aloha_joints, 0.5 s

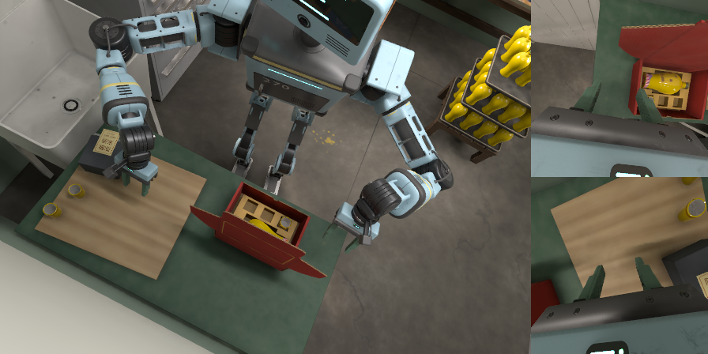R joints 112 59 -92 102 -108 74 56, 569 -347 150, 33 -5 -94, -18 -98 -1, 54. L joints 91 51 -49 111 -112 96 35, 550 272 253, 42 -10 -90, -24 -97 0, 62. Torso joints 425. Base. Camera 820 -19 1137, -40 4 -92, -30 94 17
[1.597, 0.894, -0.850, 1.940, -1.954, 1.672, 0.615, 0.57, 1.953, 1.030, -1.605, 1.775, -1.889, 1.297, 0.973, 0.49, 0.425, 0.000, 0.000, 0.000]

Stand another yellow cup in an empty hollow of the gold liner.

[1.600, 0.893, -0.849, 1.940, -1.953, 1.675, 0.615, 0.57, 1.938, 1.141, -1.616, 1.519, -1.800, 1.154, 0.620, 0.49, 0.425, 0.000, 0.000, 0.000]
